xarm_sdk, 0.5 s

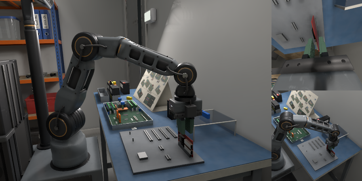R 461 -218 90, 2 0 -100, 100 -4 2, 17. Base. Camera 152 -783 362, 24 95 -21, 97 -25 -3
arm.set_servo_cartesian([461.2, -218.1, 89.8, 179.0, 0.0, 87.8])
arm.set_gripper_position(150)
base.move(0.0, 0.0, 0.0)

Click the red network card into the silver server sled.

arm.set_servo_cartesian([461.0, -217.8, 73.3, 178.6, 0.2, 88.2])
